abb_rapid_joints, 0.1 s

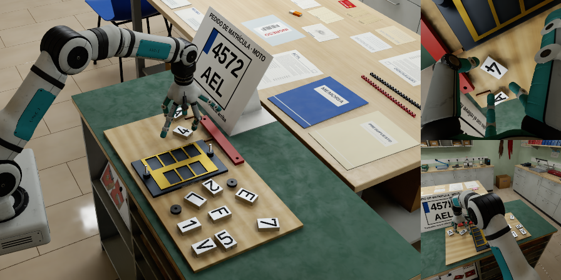R joints -24 40 77 0 63 -85, 648 257 917, 1 0 -100, -33 95 0, 79, tips 0 -47 147, 113 -37 129, 28 38 147, -28 38 147, -112 -37 129. Torso joints 606. Base. Camera 199 -1145 1990, 28 73 -62, 94 -35 1
MoveAbsJ [-23.6,40.1,76.5,-0.1,62.9,-85.5], vmax, fine, tool0;
g_MoveTo 78.7;
Set_thumb [0.0,-47.1,146.9];
Set_index [112.7,-37.0,129.1];
Set_middle [27.9,38.4,147.0];
Set_ring [-27.8,38.5,146.8];
Set_little [-112.5,-36.7,129.2];
Set_torso [605.6];
Set_base [0.0,0.0,0.0];

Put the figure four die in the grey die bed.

MoveAbsJ [-23.5,41.0,76.1,0.1,62.7,-85.9], vmax, fine, tool0;
g_MoveTo 78.8;
Set_thumb [0.0,-46.7,146.8];
Set_index [112.4,-37.1,129.1];
Set_middle [27.5,38.2,147.0];
Set_ring [-27.4,38.2,146.8];
Set_little [-112.5,-37.1,129.1];
